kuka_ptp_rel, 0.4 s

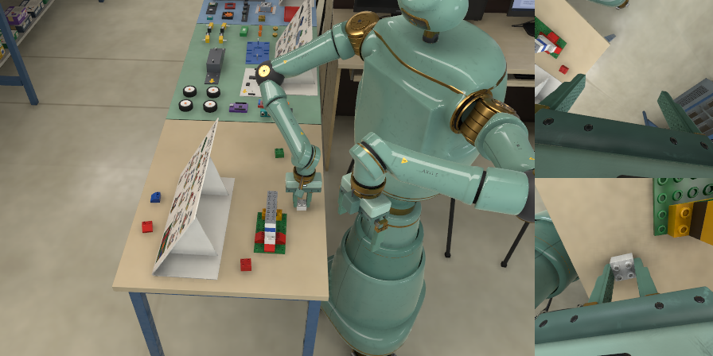R joints 64 31 -112 109 -152 80 6, 300 -122 21, 0 -1 -100, 89 -46 1, 31. L joints 120 57 -108 114 139 -107 89, 411 269 375, 0 0 -100, 0 100 0, 110. Torso joints 424. Base. Camera 922 790 1213, -34 -63 -70, -88 47 0

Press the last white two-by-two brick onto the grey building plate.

R: PTP_REL {A1 6.36, A2 0.76, A3 2.52, A4 5.38, A5 4.43, A6 5.67, A7 -1.06}
R: GRIP(18.8)
L: PTP_REL {A1 -0.04, A2 0.01, A3 0.00, A4 -0.07, A5 -0.02, A6 0.01, A7 -0.07}
